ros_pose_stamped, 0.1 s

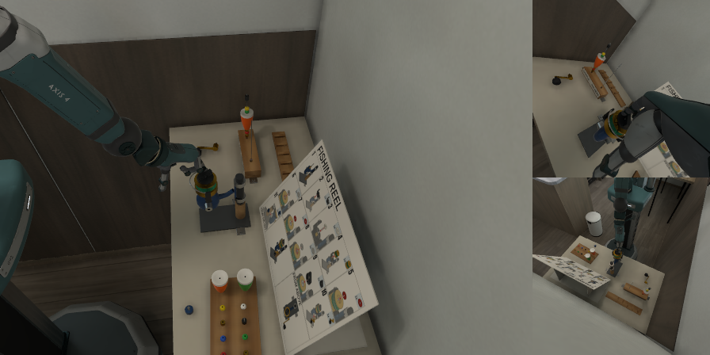R 466 201 204, 0 0 -100, 91 41 0, 69, tips 15 -12 123, 17 100 126, 7 44 74. Base. Camera 556 -442 973, 11 63 -77, 99 -12 4
pose: {position: {x: 0.4663, y: 0.2008, z: 0.2039}, orientation: {x: 0.542, y: 0.840, z: 0.000, w: 0.000}}
gripper: {position: 0.0693}
thumb: {thumb_x: 0.0154, thumb_y: -0.0122, thumb_z: 0.1230}
index: {index_x: 0.0165, index_y: 0.1003, index_z: 0.1256}
middle: {middle_x: 0.0066, middle_y: 0.0439, middle_z: 0.0740}
base: {forward: 0.0000, left: 0.0000, turn_left: 0.000}

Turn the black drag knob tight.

pose: {position: {x: 0.4757, y: 0.1850, z: 0.2039}, orientation: {x: 0.559, y: 0.829, z: 0.000, w: 0.000}}
gripper: {position: 0.0716}
thumb: {thumb_x: 0.0150, thumb_y: -0.0124, thumb_z: 0.1231}
index: {index_x: 0.0164, index_y: 0.1075, index_z: 0.1226}
middle: {middle_x: 0.0065, middle_y: 0.0432, middle_z: 0.0737}
